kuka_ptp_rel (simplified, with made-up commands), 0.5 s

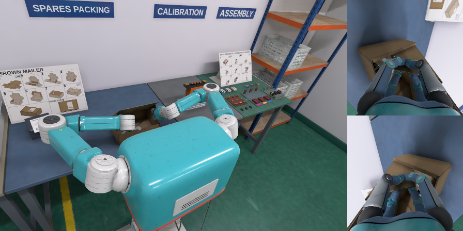R joints 80 48 -77 135 -145 97 150, 456 -133 909, 75 0 -66, -44 74 -51, 0, tips 0 -7 122, 8 0 123, 0 7 123, -7 0 122. L joints 82 42 -77 131 -146 99 150, 458 99 913, 76 -2 -65, 45 73 51, 0, tips 0 6 123, 7 0 123, 0 -8 123, -8 0 123. Torso joints 361. Base. Camera -344 338 1663, 62 -47 -63, -51 -85 14

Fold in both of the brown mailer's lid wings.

R: PTP_REL {A1 -0.04, A2 -0.15, A3 0.03, A4 -0.05, A5 -0.04, A6 0.12, A7 0.01}
R: GRIP(14.1)
R: SET_thumb({thumb_x 0.0, thumb_y -22.1, thumb_z 7.7})
R: SET_index({index_x 29.0, index_y 0.0, index_z 14.7})
R: SET_middle({middle_x 0.0, middle_y 30.4, middle_z 14.2})
R: SET_ring({ring_x -28.2, ring_y 0.0, ring_z 13.0})
L: SET_thumb({thumb_x 0.0, thumb_y -0.1, thumb_z -1.0})
L: SET_ring({ring_x -0.8, ring_y 0.0, ring_z 1.0})
